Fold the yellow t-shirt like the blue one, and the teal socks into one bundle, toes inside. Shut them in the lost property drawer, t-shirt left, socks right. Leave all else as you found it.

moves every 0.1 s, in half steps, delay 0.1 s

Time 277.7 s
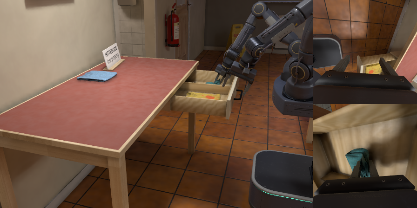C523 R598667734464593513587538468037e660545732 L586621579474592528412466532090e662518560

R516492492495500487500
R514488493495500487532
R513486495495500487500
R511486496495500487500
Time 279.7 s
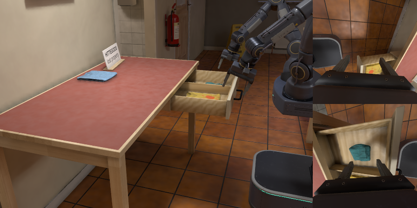C523 R609640730471595510590531468070e683531731 L586621579474592528412466532090e663518560

R526484459502500506500
R529486456502500506500
R531486451502500506495
R532488446503500508492
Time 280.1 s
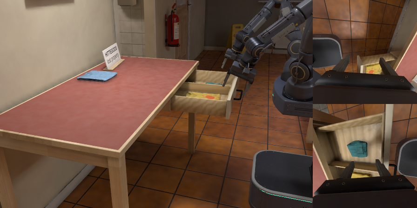C523 R614638722467594512588535468060e687526725 L586621579474592528412466532090e662518560

R530492442503500508500
R533494439503500508496
R535498437503500508500
R537502432503500508496
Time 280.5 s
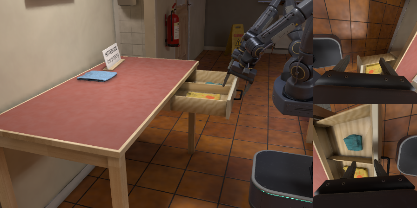C523 R620636709462592514586540469053e690522719 L586621579474592528412466532090e662518560

R541508424503500508500
R543512419503500508496
R539518425501500508500e449508488
R531524432501500508497e429516487
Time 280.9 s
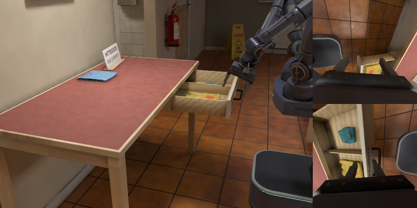C523 R628638693457589516584546471045e684522715 L586621579474592528412466532090e662518561

R519530446501502508500
R510536462503502508500
R502548476503500509500
R496562484504500511500
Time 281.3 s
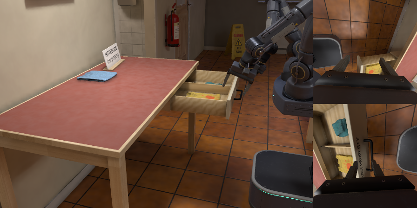C523 R632645683452586518581551471042e663529711 L586621579474592528412466532090e662518561

R494568489501500510500
R495570491501500510500
R494562496501500510500
R490550501503500508500
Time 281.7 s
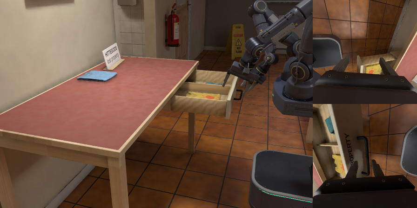C523 R630661681445581519577558473042e640549707 L586621579474592528412466532090e662518561

R482540509502500506500
R476532511501500504500
R486520507
R497506503501500502500
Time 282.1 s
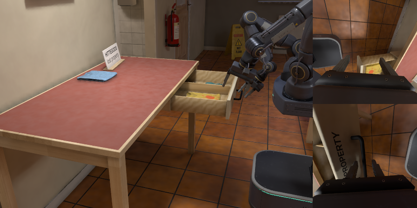C523 R626668682443579520575561473042e635558708 L586621579474592528412466532090e662518561

hold
hold
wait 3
R500498500
hold
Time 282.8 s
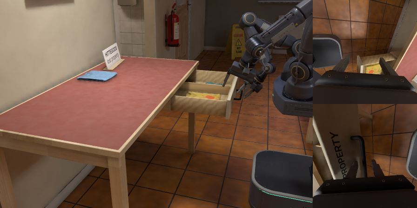C523 R626668682442579520574561473042e635558708 L586621579474592528412466532090e662518561

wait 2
R503498501500500500460
R503498501500500500460
R503498501500500500460
R502500499
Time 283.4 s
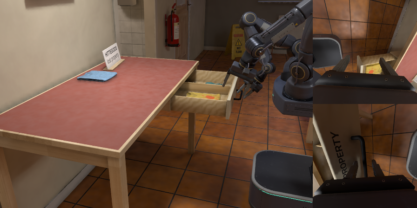C523 R626668682442579520574561473036e635558708 L586621579474592528412466532090e662518561

R502500499500500500471
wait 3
R502500499
hold
R498500501
R494500502
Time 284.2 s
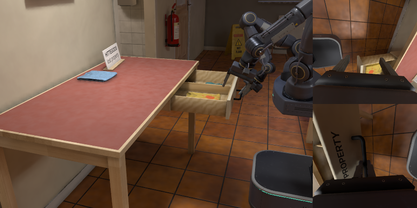C523 R625668682442579521574561474012e635558708 L586621579474592528412466532090e662518561

R489500504
R481500507501500502500
R474500509
R470500511502502506500
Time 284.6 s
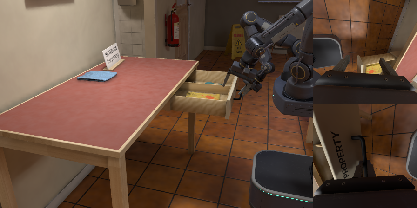C523 R624668683443580520575560474012e636556709 L586621579474592528412466532090e662518561

R468500511
R466500512500500506500
R462500513500500506500
R460500514
